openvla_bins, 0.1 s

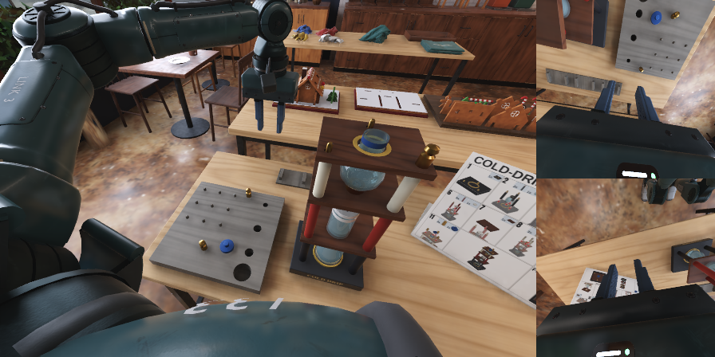R 455 168 197, -1 71 70, -97 -19 18, 30. L 5 -127 522, 0 71 70, -96 -19 19, 36. Base. Head 27 45. Camera 1359, 0 -71 -70

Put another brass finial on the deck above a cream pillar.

128 128 128 128 128 128 69 119 133 143 128 128 128 84 128 128 128 128 128
